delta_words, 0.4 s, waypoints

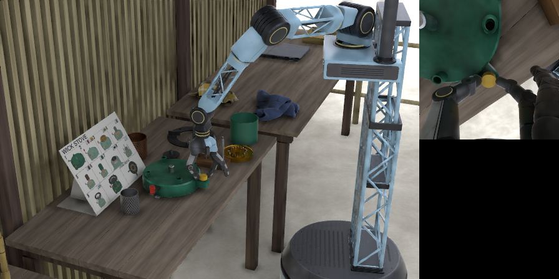R -29 1338 2449, 1 100 0, 93 -1 36, 29, tips 0 -28 176, 30 95 176, 0 24 177, -30 95 176. Base. Camera 1420, 0 43 90, 100 0 0

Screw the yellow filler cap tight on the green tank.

R up 1 near 1 cw 32 tipleft 1 close 14t500502500i500500500m500499500r500501500
